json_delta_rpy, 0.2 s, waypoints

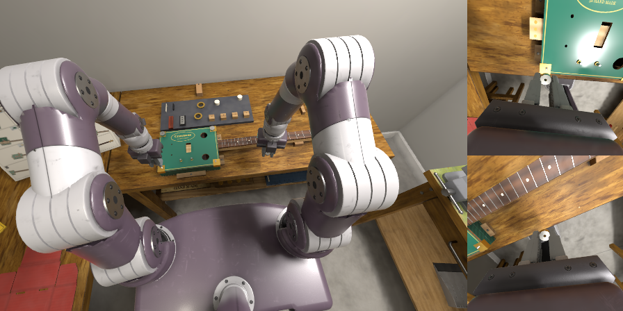R 362 -188 115, -1 -2 -100, -24 -97 2, 20. L 378 231 112, -1 0 -100, -9 -100 0, 21. Base. Camera 6 -8 788, 47 -6 -88, -14 -99 0

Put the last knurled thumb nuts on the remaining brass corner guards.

{"right": {"position": {"x": 13.2, "y": 121.6, "z": 0.2}, "rotation": {"roll": 1.1, "pitch": -0.3, "yaw": 20.8}, "grip": 0.00}, "left": {"position": {"x": 0.0, "y": -0.5, "z": -3.9}, "rotation": {"roll": 0.0, "pitch": 0.1, "yaw": -0.3}, "grip": 0.00}, "base": {"forward": -0.6, "left": -0.4, "turn_left": 0.0}}
